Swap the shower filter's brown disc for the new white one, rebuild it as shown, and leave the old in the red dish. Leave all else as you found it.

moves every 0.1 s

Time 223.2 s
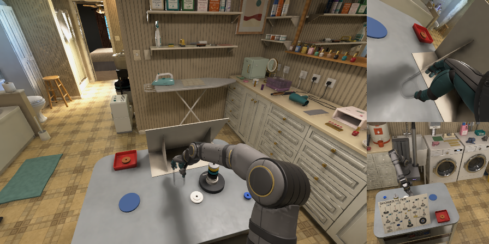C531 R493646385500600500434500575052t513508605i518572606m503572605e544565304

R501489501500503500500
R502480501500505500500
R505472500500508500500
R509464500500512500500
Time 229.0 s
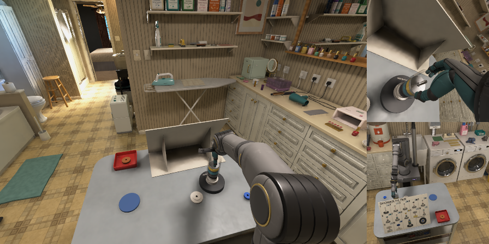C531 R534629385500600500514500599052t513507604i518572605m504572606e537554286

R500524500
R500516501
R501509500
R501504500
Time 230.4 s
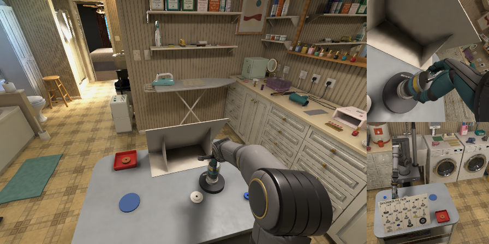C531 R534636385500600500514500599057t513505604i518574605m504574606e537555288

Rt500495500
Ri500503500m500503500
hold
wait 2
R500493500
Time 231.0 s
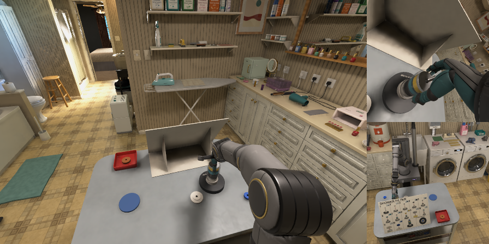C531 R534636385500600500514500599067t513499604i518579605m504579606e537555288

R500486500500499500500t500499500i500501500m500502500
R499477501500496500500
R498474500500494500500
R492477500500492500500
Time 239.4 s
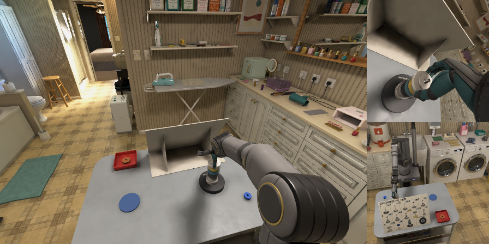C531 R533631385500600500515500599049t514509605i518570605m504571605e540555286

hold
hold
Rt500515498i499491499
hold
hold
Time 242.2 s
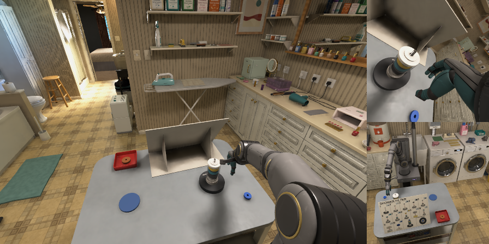C531 R552633376500600500507500600045t513510604i518569605m504568605e544554278

R549541476500494500500
R542544479500494500500
R535544482500494500500
R525541487500495500500
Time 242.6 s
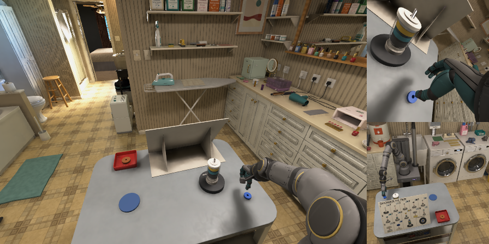C531 R567646368500600500500500600046t513510604i518569605m504568606e557558277

R517536491
R509527496
R504519498500499500500
R502511499
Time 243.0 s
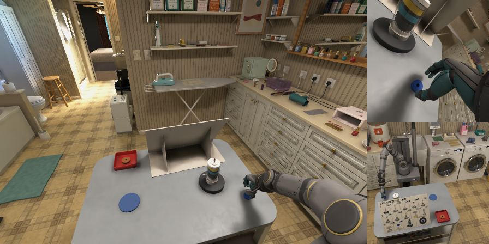C531 R571656366500600500497500600046t513510604i518569605m504568606e565562279

R501506500
hold
hold
hold
R499506500
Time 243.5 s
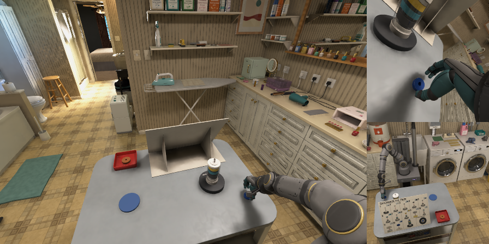C531 R571658366500600500496500600046t513510604i518569605m504568606e566563279

R499512500
R499516499
R500515500
R499510500
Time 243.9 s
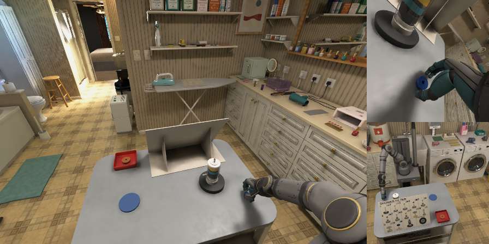C531 R571662366500600500496500600046t513510604i518569605m504568606e567564281

hold
hold
R500500500t500503500i500497500m500497500
R500500500t500509500i500492500m500491500
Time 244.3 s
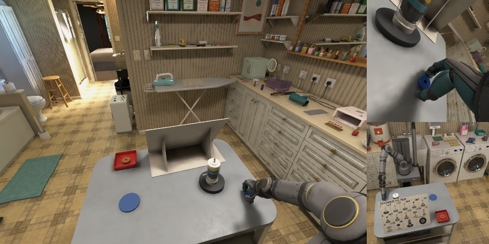C531 R571663366500600500497500600045t513510604i518568605m504568606e567564281

Rt500512500i500488500m500487500
Rt500511500i500489500m500492500
Rt500504499i500497499m500498499
Rt501510497i500494498m500498498
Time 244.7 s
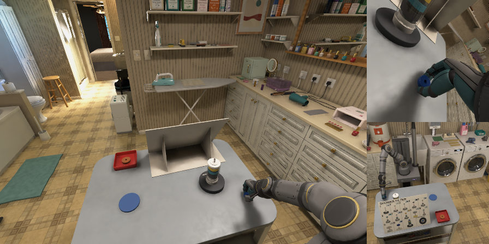C531 R571663366500600500497500600026t513519605i518559605m504558606e567564281

Rt502518495i499490497m500495498
Rt502518495i499488497m500494498
Rt501518495i499487497m500493498
hold
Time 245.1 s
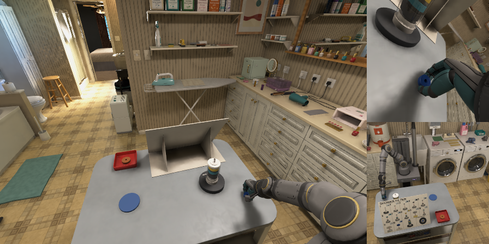C531 R571663366500600500497500600023t513522604i518559605m503557605e567565281

hold
hold
R500494501
R499487501
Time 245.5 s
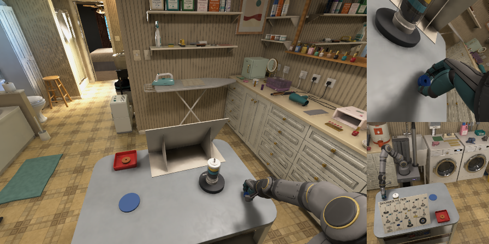C531 R571663366500600500496500600023t513521604i517558605m503557605e567564281

R498476502
R495468503500499500500
R489459506
R482453510500498500500
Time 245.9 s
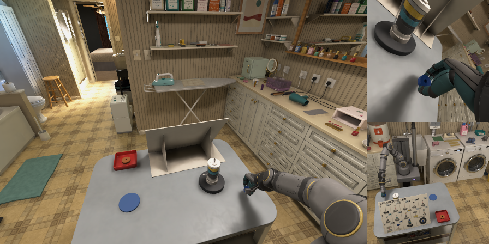C531 R569652367500600500496500600023t513521604i517558605m503557605e563561278

R473449514
R467449518499498500500
R461450521499498500500
R458453523500497500500i500487496m500496499
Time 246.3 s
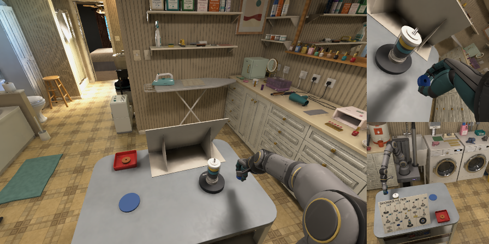C531 R559636372500600500494500600023t512522604i518558605m503556604e553556276

R455456524
R453460525500498500500
R454466524500498500500
R458473523
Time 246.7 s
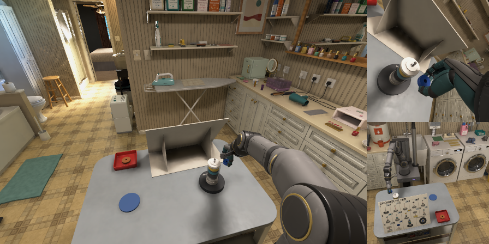C531 R544623380500600500491500600022t512522604i518558605m503556605e546554279

R464482519
R470489516500499501500
R479498512
R487503508
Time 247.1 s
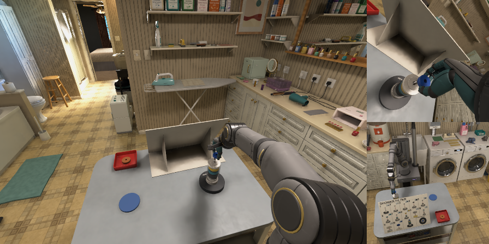C531 R535620385500600500490500600022t512522604i518558605m503556605e545555283

hold
R497503502
hold
hold
hold
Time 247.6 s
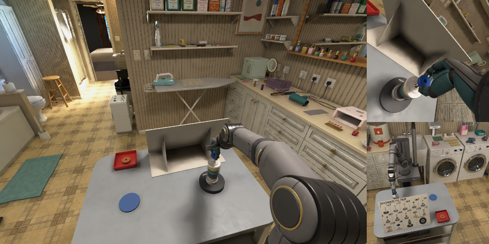C531 R533621385500600500490500600022t512522604i518558605m503556605e545555284

R501502500t504518494m501496499
R501503500
R501504499
R501505499
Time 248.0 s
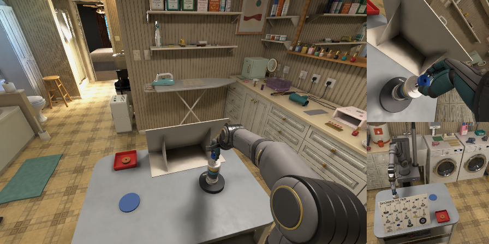C531 R533622385500600500490500600022t513522604i518558605m504556605e545555284

R501505500
R501505500
R500505501
R500504500
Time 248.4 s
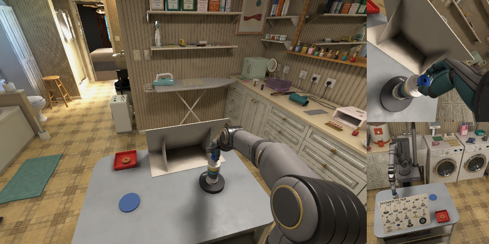C531 R534624385500600500490500600022t513522604i518558605m504556605e545555284

hold
hold
hold
R500503500
R500505500
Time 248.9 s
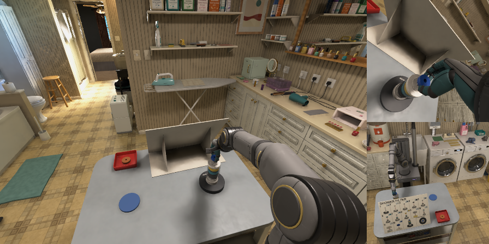C531 R534624385500600500490500600022t513522604i518558605m504556605e545555284

R500507500
R500506500
hold
hold
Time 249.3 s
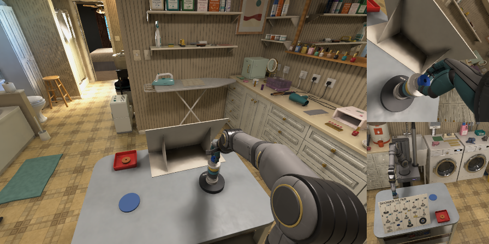C531 R534626385500600500490500600022t513522604i518558605m504556605e545556285

hold
hold
R499502500499520499500
R499502500499540499500
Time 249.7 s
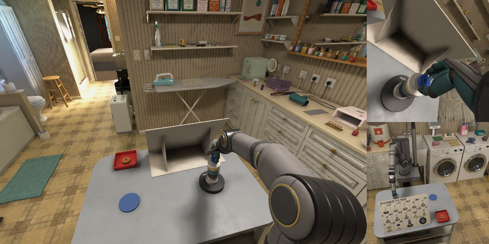C531 R534626385500600499498501600022t513522604i519558605m504556605e544555285

R499501500499559499500
R500500500501569500500e479504518
R500500501501573499500
R501500501501576498500
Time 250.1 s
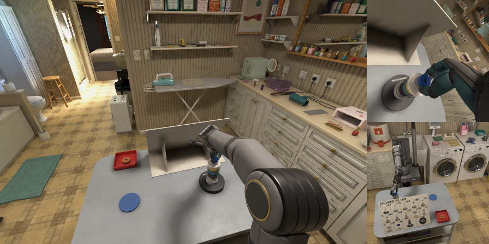C530 R534626385499600499566502575022t512522604i519558605m504557605e536555289

R501500501501576498500
R501500501500576498500
R501500501500576499500
R501500501500575499500t504517496i498489497m500497499
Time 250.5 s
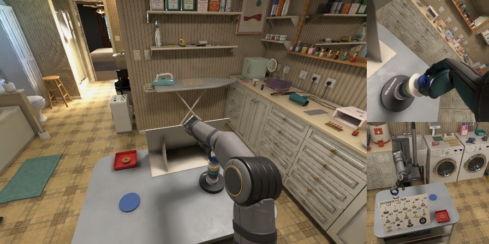C531 R534626385499600500600501502023t512521604i518557605m504556605e533565306

R501500500500559499500t502508499i499495499m500499500
R501500500499536499500t501500500i500501500m500501500
R501500500499516499500t501499500
Ri501502500m500502500
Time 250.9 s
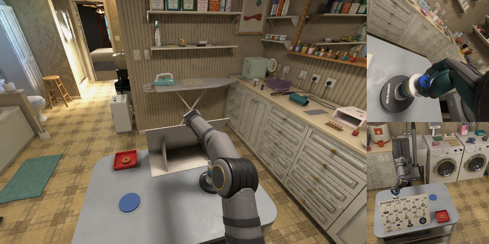C531 R534626385500600500592500461026t511519604i518559605m504557605e529576317

Rt501499500i500502500m500502500
Rt501498499i500503500m500504500
R500500500t501498499i500502500m500503500
Rt501498499i501500500
Ri500499500
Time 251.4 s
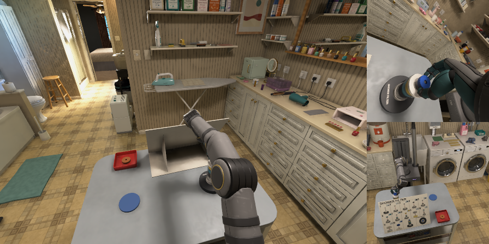C531 R534626385500600500592500460032t512516603i519561605m504561605e528576317

Rt500499501i499500500m500501500
Rt500500501i499501500
Rm500501500
Rm500501500
Rt501500500i500501500
R501500500500493500500
R501499500500473500500e510477481
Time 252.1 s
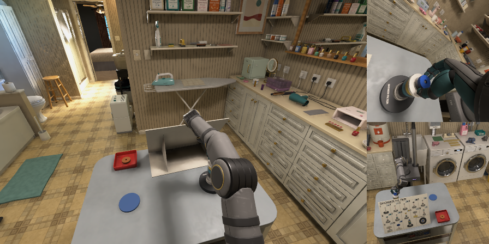C531 R534627385500600500592500461033t513516604i518562605m504562605e528576317

R501499500500451500500
R501499500500435500500
R500499499500428501500
R499499499500426501500
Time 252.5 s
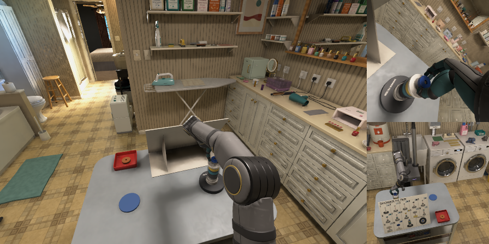C531 R534627385500600500598500521034t513516604i518562605m504562605e533564304

R500499499500426501500
R500499500501427500500
R500500500501429500500
R500500500501433501500e518493474
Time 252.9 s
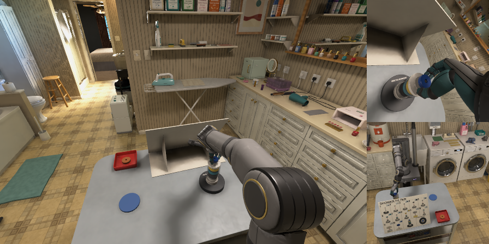C531 R533627385500600499552501586034t513516604i518562605m504562605e536555288

R501499501501436501500
R502499502500435501500
R501498503501432501500
R501496503501429502500
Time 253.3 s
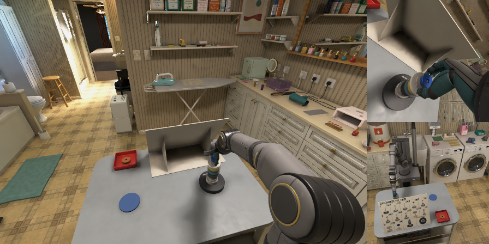C531 R533627385502600498482502598034t513516604i518563605m504563605e548557286

R501495503501427503500
R502495502501426503500
R502498502500426503500
R502500501499426502500
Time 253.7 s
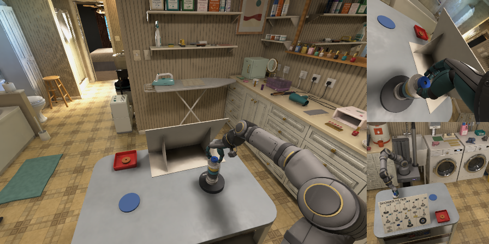C531 R533626385502600501416501554034t513516604i518563605m504563605e568573296

R501501501499427501500
R500502500499442501500
R500502499498464501500
hold
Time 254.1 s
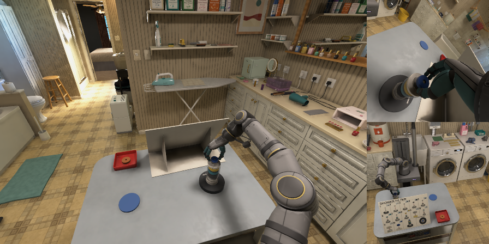C531 R533626385500600501401500489034t513516604i518563605m504563605e565587313

Rm500499500
Rt500504500i500496500m500495500
hold
Rm500495500
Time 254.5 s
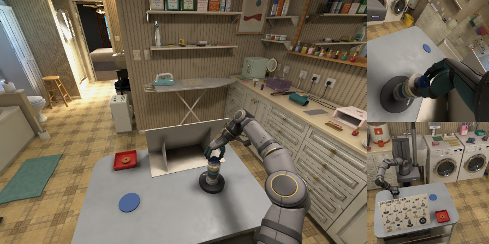C531 R533626385500600500401500485029t513518604i518560605m504559605e563588315

Rt500498500i500497500m500496500
Ri500497500
Rt500501500i500501500m500499500
Rt500509499i500497499m500498499
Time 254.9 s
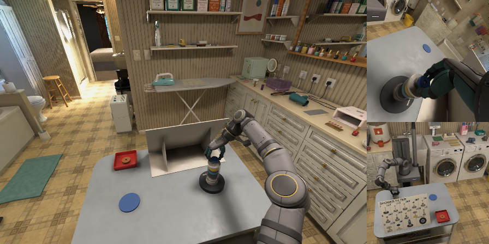C531 R533626385500600500401500485028t513517604i518559605m504556605e563588315

Rt501517497i499492498m500496498
Rt501521494i499488497m500493497
R500500500500501500500
R500500501501516500500t501518495m500492498e514492485
R499499501501538500500t500512497i500492498m500494498
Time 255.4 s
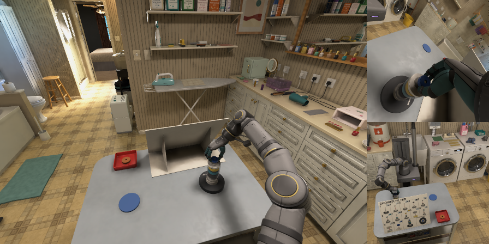C531 R533626385500600500401500488024t513520604i518557605m503556605e564588314

R499499501500559500500t500513497
R500500501500570500500t500516496i499490498m501494498
R500500500500574500500t500518495i499489497m501493498
R500500500500574500500t500520494
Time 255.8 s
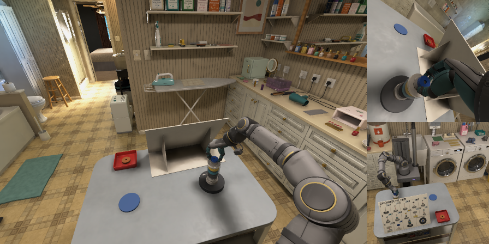C531 R533626385501600499416501554024t513519604i518556605m504555605e569574297

R500501500500574500500t501520494
R501502500500574500500
R501502500501572500500m500492497
R501500500501569500500
